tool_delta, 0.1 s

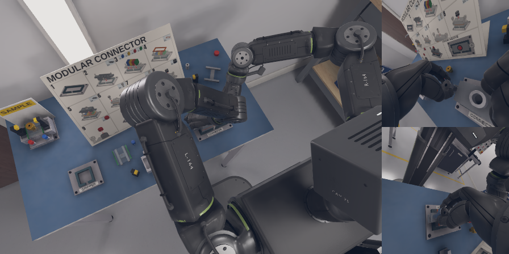R 174 772 366, 0 100 -1, -21 -1 -98, 17, tips 14 25 104, 20 54 105, 5 56 105, -8 33 53, -17 33 48. L 54 772 310, 0 100 0, 98 0 -21, 18, tips 12 -24 104, 20 -55 105, 5 -56 105, -8 -34 52, -17 -33 48. Base. Camera 1711, 4 94 35, 100 -4 0

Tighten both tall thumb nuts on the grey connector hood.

R499500500501500531485t500512496i499494498m500494498r500500498l500500498 L500499500500500522485t502488496i499507498m500505498r500500498l500500499 B500500500
